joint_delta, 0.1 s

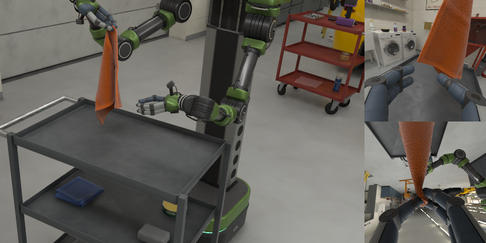R joints 9 63 87 59 -100 -140, 661 -103 1257, -20 83 -53, -97 -23 0, 0, tips 0 -8 145, 12 3 147, -12 4 148. L joints 6 26 92 90 -105 33, 658 51 1002, 54 -83 -17, -84 -54 0, 40, tips 0 29 146, 12 -28 147, -12 -28 147. Torso joints 495. Camera 1776 926 1637, -76 -47 -44, -56 82 8

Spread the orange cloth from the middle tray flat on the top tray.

R498500499498501500500t500526484i500479488m500478487 L500500500500500500501t500500500i500499500m500500500
